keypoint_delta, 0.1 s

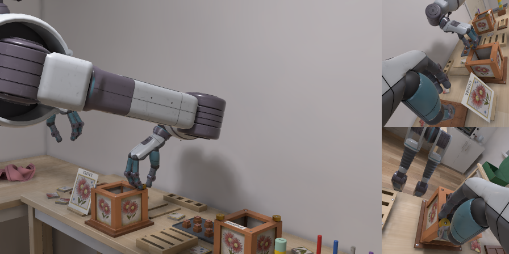R -153 500 1633, -1 100 -2, -89 -2 -46, 17, tips 21 41 154, 34 76 155, 9 79 155. L -463 382 1822, 17 98 -1, -98 17 7, 36, tips 22 -30 153, 34 -86 155, 9 -86 154. Base. Camera 652, 0 18 98, 100 -2 0

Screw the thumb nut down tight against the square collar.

R501500497487500487512501519t504526490i498488495m499486494 L501499499495501501504500501t500500500i500501500m500500500 B500500500
